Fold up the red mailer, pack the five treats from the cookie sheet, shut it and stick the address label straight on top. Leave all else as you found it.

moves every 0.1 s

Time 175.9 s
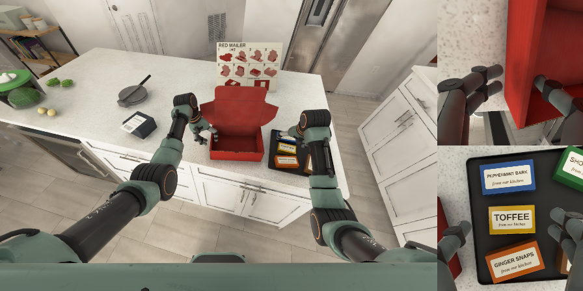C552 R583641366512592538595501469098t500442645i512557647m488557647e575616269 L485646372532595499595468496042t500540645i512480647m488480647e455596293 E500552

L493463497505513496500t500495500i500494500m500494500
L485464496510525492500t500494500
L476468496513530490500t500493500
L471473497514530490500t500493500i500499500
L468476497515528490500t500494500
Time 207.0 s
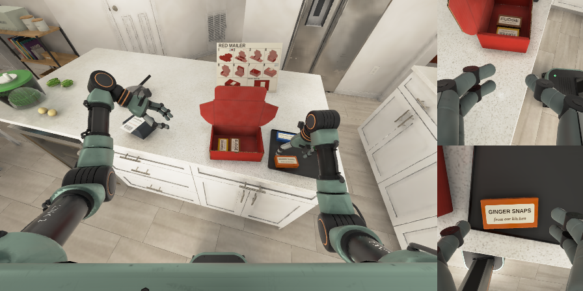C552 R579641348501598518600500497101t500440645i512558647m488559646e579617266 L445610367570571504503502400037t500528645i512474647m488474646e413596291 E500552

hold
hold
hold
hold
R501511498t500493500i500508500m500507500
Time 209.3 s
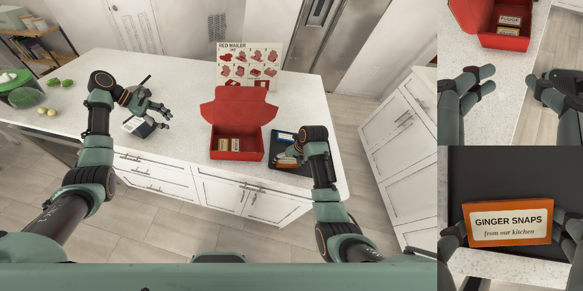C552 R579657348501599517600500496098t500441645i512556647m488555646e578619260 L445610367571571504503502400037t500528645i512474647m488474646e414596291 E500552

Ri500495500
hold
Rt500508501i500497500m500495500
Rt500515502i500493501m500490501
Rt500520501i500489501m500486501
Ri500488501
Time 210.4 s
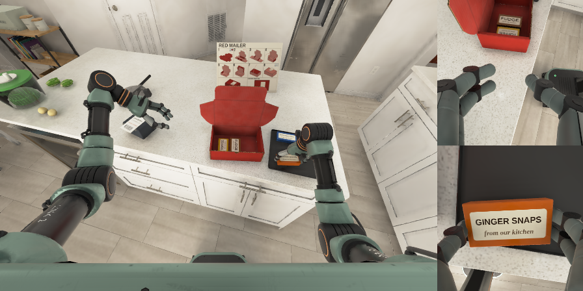C552 R579650348501598521600500497094t500443645i512554647m488554646e579619260 L445610367571571504503502400037t500528645i512474647m488474646e414596291 E500552

R489463505504481498500
R479464511501464496500
R469472517499457495500
R461480521498456496500
R457486523497455497500
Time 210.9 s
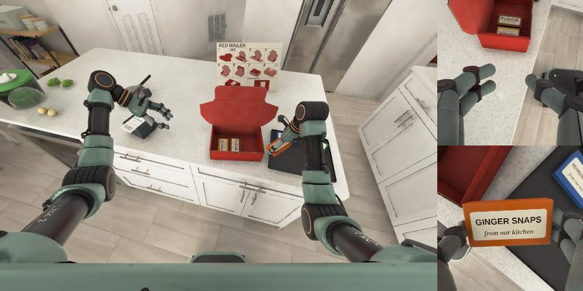C552 R564635356492598519579494561094t500443645i512554647m488554646e570615272 L445610367571571504503502400037t500528645i512474647m488474646e414596291 E500552

R458490523496455498500
R457494523495454499500
R457497523496456501500
R458503522498465502500
R462506520499474502500
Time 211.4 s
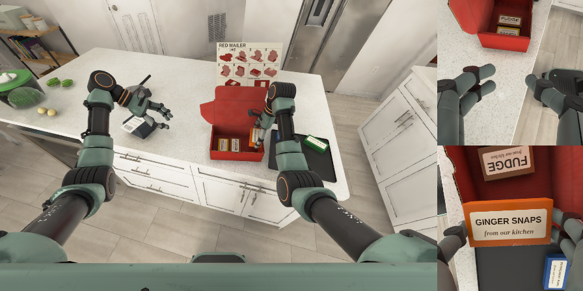C552 R540635369484599502515500599094t500443645i512554647m488554646e553602290 L445610367571571504503502400037t500528645i512474647m488474646e414596290 E500552

R478504511500487501500
R492501503
R501500498501500500500
hold
R501502498
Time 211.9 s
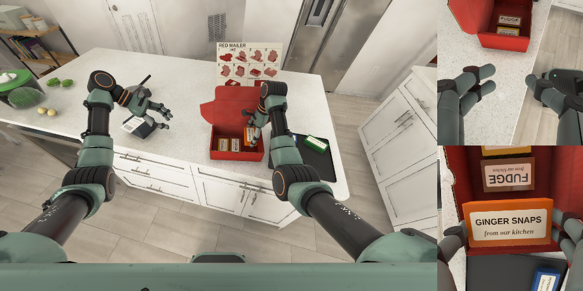C552 R536636371483599501507500600094t500443645i512554647m488554646e550598293 L445610367571571504503502400037t500528645i512474647m488474646e414596291 E500552

R500517499
R500533499
R501542499
R502540499
R502529498
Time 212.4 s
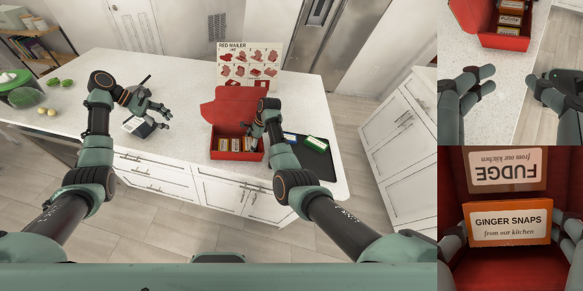C552 R537653371483599501507501600094t500443645i512554647m488554646e550601291 L445610367571571504503502400037t500528645i512474647m488474646e414596290 E500552

R501517498
R500507498
R500501498
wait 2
Rt500513501i500490501m500489501
Rt500504500i500497500m500496500
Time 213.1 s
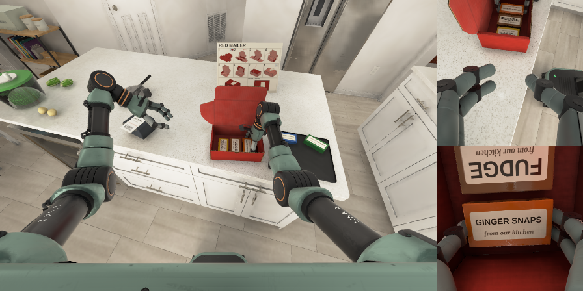C552 R537657371483599501507500600095t500442645i512555646m488554646e551602290 L445610367571571504503502400037t500528645i512474647m488474646e414596291 E500552

Rt500499500i500501500m500501500
Rt500498500i500502500m500502500
Rt500497500i500503500m500503500
Rt500496500i500504500m500504500
Ri500505500m500505500
Rt500499500i500503500
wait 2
Rm500500501
hold
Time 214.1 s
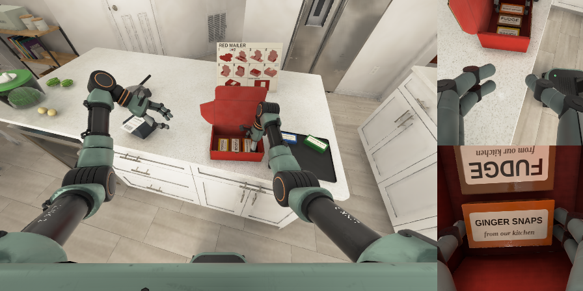C552 R536658371483599501507500600106t500438645i512560646m488561647e551602290 L445610367571571504503502400037t500528645i512474647m488474646e414596291 E500552

R501496499m500499500
R501482499
R501467499
R500459499
R503460498
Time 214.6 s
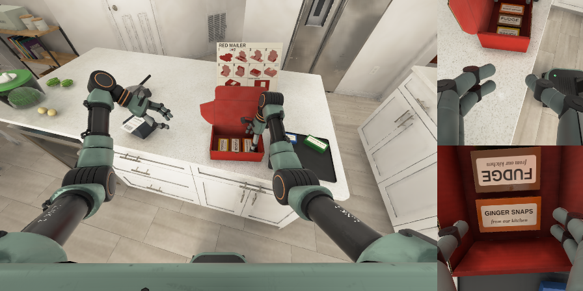C552 R537644371483599502507500600105t500438645i512560646m488560646e550601291 L445610367571571504503502400037t500528645i512474647m488474646e414596291 E500552

R519470493499503500500
R537481488499509499500
R548489489500522496500
R552493493500535494500
R552497496500541494500
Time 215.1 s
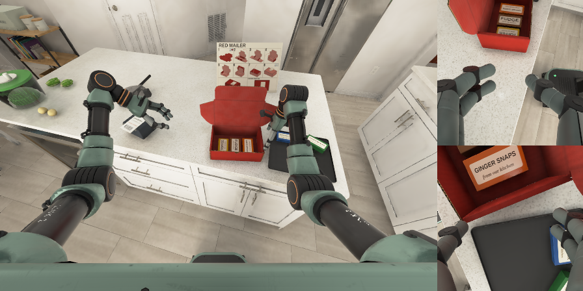C552 R558636367491599506546498589105t500438645i512560646m488560646e560604288 L445610367571571504503502400037t500528645i512474647m488474646e414596291 E500552

R550498498502541495500
R550499500504541496500
R552500501505542496500
R552501501506542497500
R552501502508542498500
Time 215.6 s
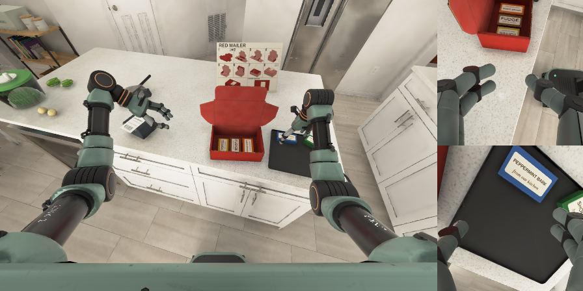C552 R587636368506599516595489530105t500438645i512560646m488560646e576605284 L445610367571571504503502400037t500528645i512474647m488474646e414596291 E500552

R550501503510541499500
R551502503511542499500
R551504504512541500500
R550505507513541501500
R547507512514540502500
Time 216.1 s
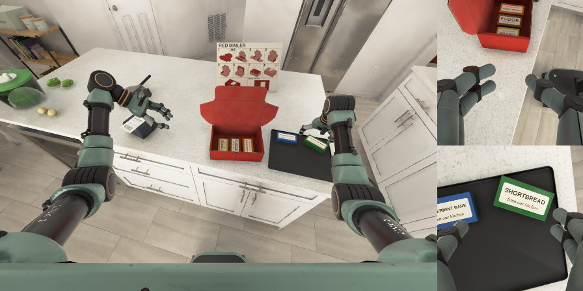C552 R612639371521595525591491460105t500438645i512560646m488560646e588603280 L445610367571571504503502400037t500528645i512474647m488474646e414596291 E500552

R542508514514536502500
R524506509509522501500
hold
R499498499501501499500
R498498498
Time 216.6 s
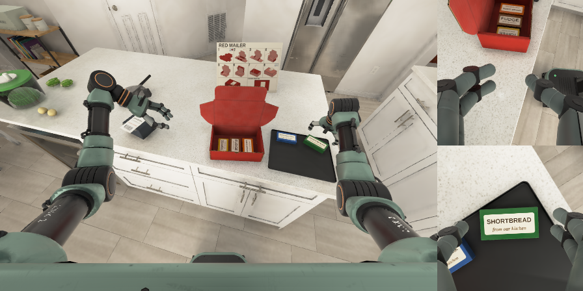C552 R624641376529591528571499430105t500438645i512560646m488560646e590600282 L445610367571571504503502400037t500528645i512474647m488474646e414596291 E500552

hold
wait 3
R499498499
hold
hold
hold
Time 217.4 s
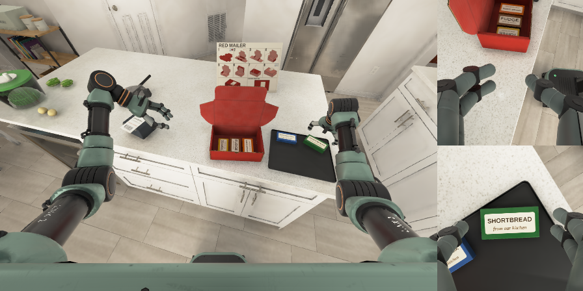C552 R624641376529591528572499430105t500438645i512560646m488560646e590600282 L445610367571571504503502400037t500528645i512474647m488474646e414596291 E500552

R499505498t500492500i500508500m500508500
R498511498
R497514497m500507500
R498513497
R499515498
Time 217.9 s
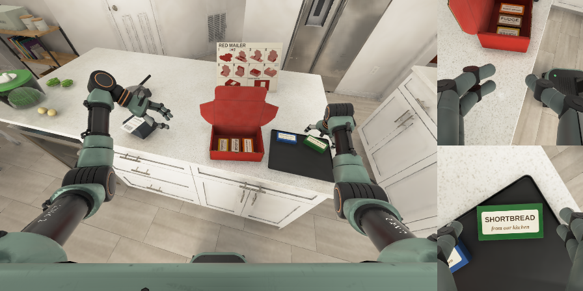C552 R623647375529591528572499430121t500430645i512568646m488569646e589602281 L445610367571571504503502400037t500528645i512474647m488474646e414596291 E500552

R499517498
R499517499
R499515499
R500509498
R500502498
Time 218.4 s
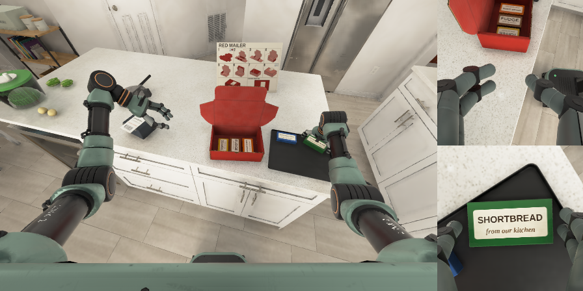C552 R623655375529591528572499430122t500430645i512568646m488569646e588603280 L445610367571571504503502400037t500528645i512474647m488474646e414596291 E500552

hold
hold
hold
R500500499t500506500i500495500m500495500
R500502499t500507500
R500503499i500495500m500495500
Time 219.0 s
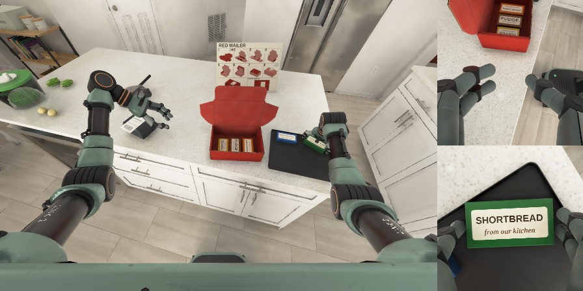C552 R623656375529591528572499430111t500435645i512564647m488564647e588603280 L445610367571571504503502400037t500528645i512474647m488474646e414596291 E500552

R500503499t500503500i500495500m500495500
Ri500495500m500495500
Rt500502500i500495500m500495500
Rt500503500i500495500m500494500
R499500499t500503500i500495500m500494500
Rt500499500i500499500m500494500
Rm500493500
